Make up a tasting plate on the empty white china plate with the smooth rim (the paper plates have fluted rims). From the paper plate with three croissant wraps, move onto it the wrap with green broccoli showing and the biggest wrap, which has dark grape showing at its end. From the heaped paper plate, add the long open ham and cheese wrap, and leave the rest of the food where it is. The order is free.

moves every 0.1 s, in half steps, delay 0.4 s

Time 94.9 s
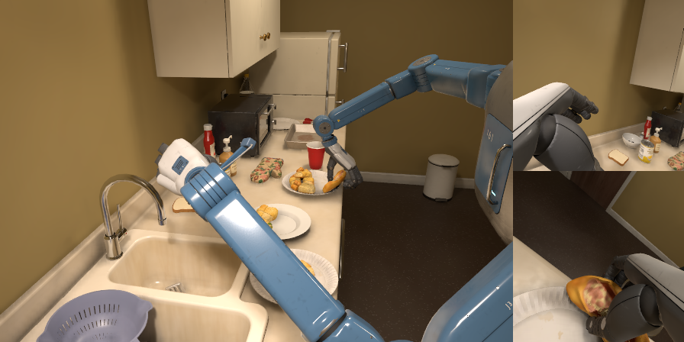C524 R582686629476597504595524482041t521555677i533614649m507620657r481611650l455597629e663568620 L466595464515555582580542458136t521515675i530352677m506351678r482350673l460353646e557634346

R489490501t500502499
R493486499
R495484498t500501499
R493484499t500502499
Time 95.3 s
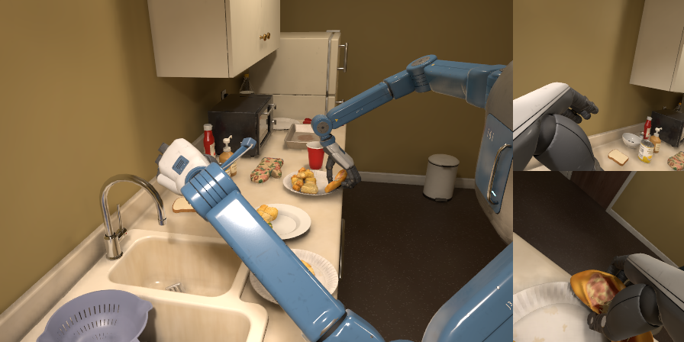C524 R579686630476597504595524482036t522559676i533614649m507620657r481611650l455597629e660568620 L466595464515555582580542458136t521515675i530352677m506351678r482350673l460353646e557634346

R489488501
R487492501
R491496500
hold
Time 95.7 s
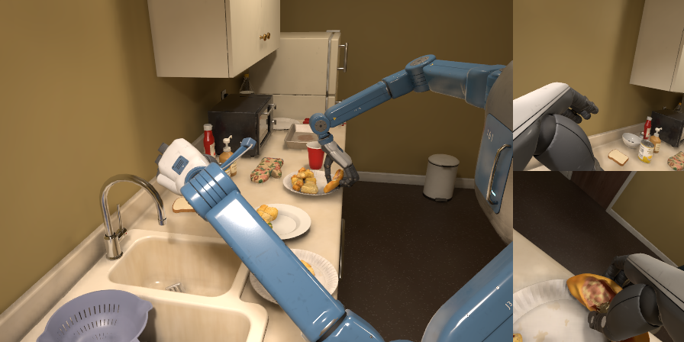C524 R578683630476597504595524482035t522561675i533614649m507620657r481611650l455597629e660568620 L466595464515555582580542458136t521515675i530352677m506351678r482350673l460353646e557634346

hold
hold
hold
Rt502508497
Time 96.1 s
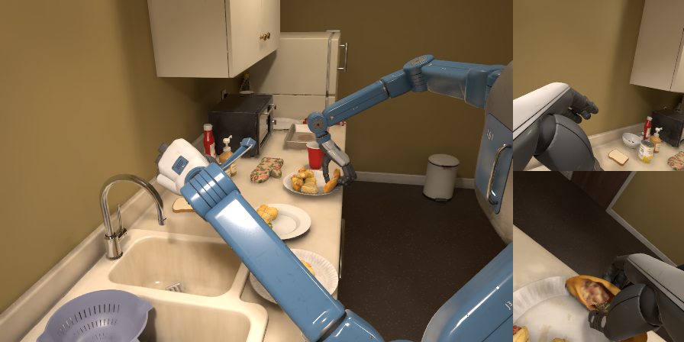C524 R576683631476597504595524482034t522562674i533614649m507620657r481611650l455597629e658568620 L466595464515555582580542458136t521515675i530352677m506351678r482350673l460353646e557634346

Rt503515493
Rt503515493
Rt503515493
Rt503514492
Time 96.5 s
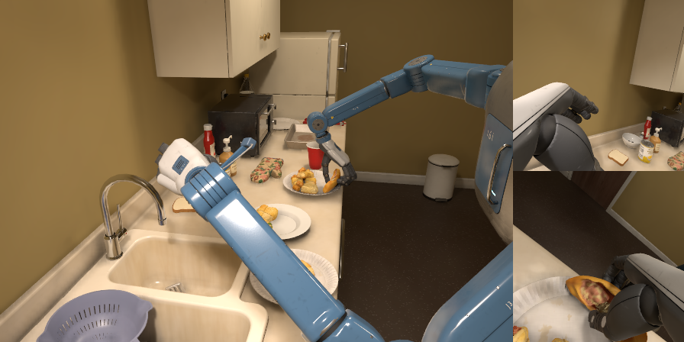C524 R576683631476597504595524482032t523564674i533614649m507620657r481611650l455597629e658568620 L466595464515555582580542458136t521515675i530352677m506351678r482350673l460353646e557634346

Rt503512493
Rt502510494
Rt502509494
hold
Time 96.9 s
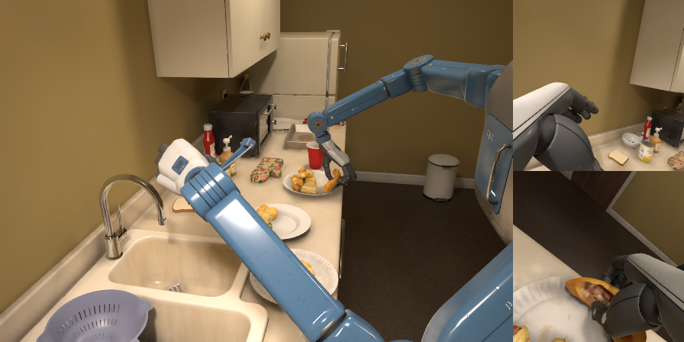C524 R576683631476597504595524482016t526580666i533615649m507620657r481611650l455597629e658568620 L466595464515555582580542458136t521515675i530352677m506351678r482350673l460353646e557634346

hold
Rt502507495
R501490497
R499478498
R496468497
R495464498
